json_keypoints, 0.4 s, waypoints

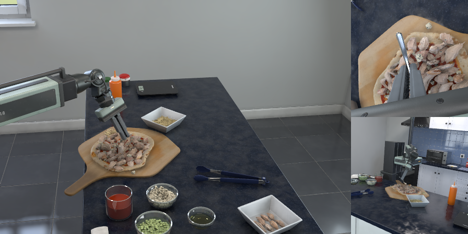R 326 -563 116, -18 -41 -89, -50 82 -28, 5. Camera -1164 -490 964, 87 -16 -46, -17 -99 2
{"arm": {"points": [348.0, -513.6, 223.1, 332.7, -573.6, 119.5, 320.1, -553.0, 112.5]}}

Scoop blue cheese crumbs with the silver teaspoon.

{"arm": {"points": [412.2, -505.9, 245.2, 355.0, -566.4, 158.2, 344.5, -549.5, 155.7]}}
